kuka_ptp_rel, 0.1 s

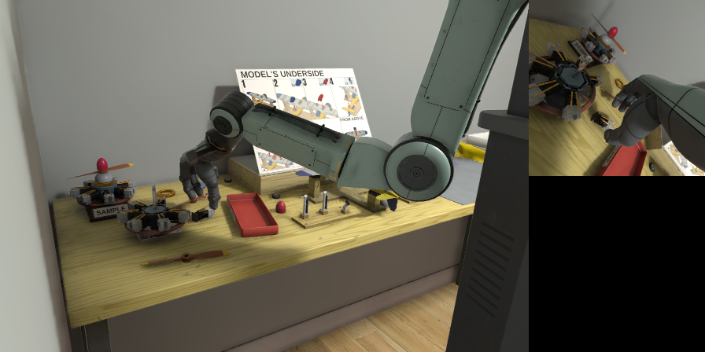R joints -52 4 101 -26 -69 21, 467 369 855, 18 -12 -98, 87 48 10, 52, tips 19 20 149, 31 91 150, 8 91 150, -14 48 79. Torso joints 706. Camera -414 446 1196, 92 -23 -31, -24 -97 2

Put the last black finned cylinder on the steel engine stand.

PTP_REL {A1 0.96, A2 -0.31, A3 0.52, A4 2.16, A5 0.65, A6 -1.51}
GRIP(35.3)
SET_thumb({thumb_x 0.0, thumb_y 2.7, thumb_z 0.0})
SET_index({index_x 0.0, index_y -1.4, index_z 0.0})
SET_middle({middle_x 0.0, middle_y -1.1, middle_z 0.0})
